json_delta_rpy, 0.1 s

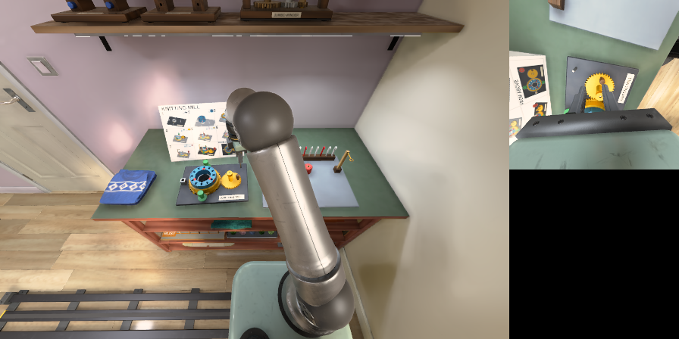R 556 221 158, 1 0 -100, -95 -33 -1, 29. Base. Head 0 50. Camera 9 150 724, 64 0 -77, 0 -100 0

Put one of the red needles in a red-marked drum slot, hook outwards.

{"arm": {"position": {"x": 12.4, "y": -21.3, "z": 2.4}, "rotation": {"roll": 0.0, "pitch": 0.0, "yaw": 6.8}}}
